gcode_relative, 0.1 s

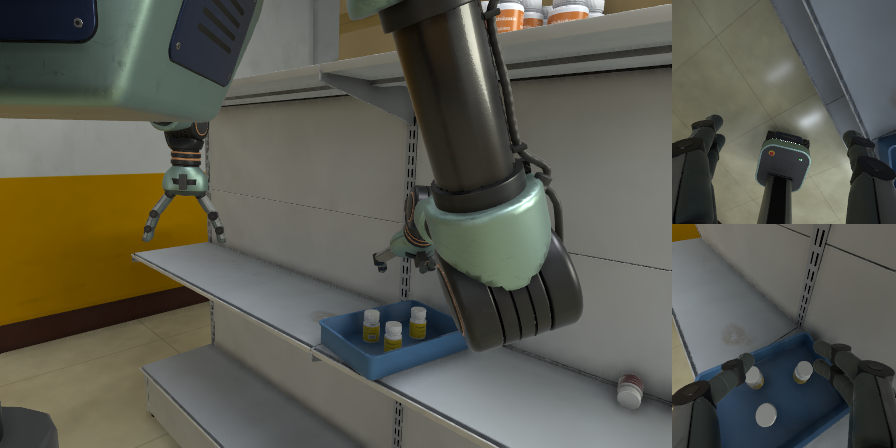R 629 -345 846, 79 6 -61, 14 -99 8, 65, tips 0 -42 146, 12 40 147, -12 40 147. L 677 115 888, -1 5 -100, 19 -98 -5, 126, tips 0 75 145, 12 -74 147, -12 -74 147. Camera -228 -219 1085, 98 1 -18, 2 -100 2

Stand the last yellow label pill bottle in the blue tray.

T1 G91 G1 X-1.0 Y6.5 Z8.4 A-0.4 B-1.2 C0.7 S65.6
